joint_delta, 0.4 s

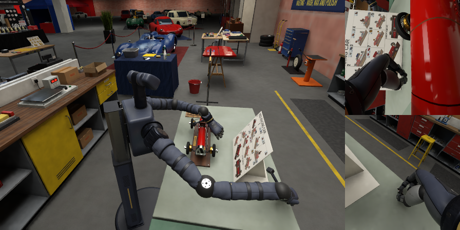R joints 50 63 -34 48 93 -60 -14, 600 -592 32, 6 34 -94, 99 -17 1, 5, tips 15 31 124, 16 58 125, 6 44 69, -10 41 61, -21 40 55. L joints 71 17 -74 96 57 -62 -19, 558 -76 68, 44 7 -89, -8 100 4, 0, tips 14 -38 123, 19 -50 125, 7 -44 69, -10 -41 61, -22 -40 55. Torso joints 647. Base. Camera -116 -1008 892, 29 82 -49, 94 -35 -3

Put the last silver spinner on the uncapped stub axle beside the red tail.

R575535507532535431513495t500504498i501495499m500500500r500500500l500500500 L508568530564667568219519t500515501i497480501m500500505r500501506l500501504 B500500500
